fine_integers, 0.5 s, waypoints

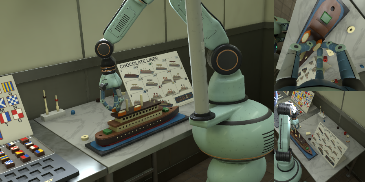R 280 337 966, -8 -3 -100, 99 11 -8, 13, tips 0 -19 147, 10 7 145, -9 7 144. Base. Camera -776 1048 1430, 75 -59 -30, -63 -77 -6
27991,33659,96556,-20667,-23113,1227,1264,0,-1924,14702,1033,720,14459,-899,655,14416,0,0,0

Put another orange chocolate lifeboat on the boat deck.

27997,33680,95581,-20678,-23104,1216,0,0,-347,13999,1013,-197,14233,-1032,-226,14230,-2,0,0
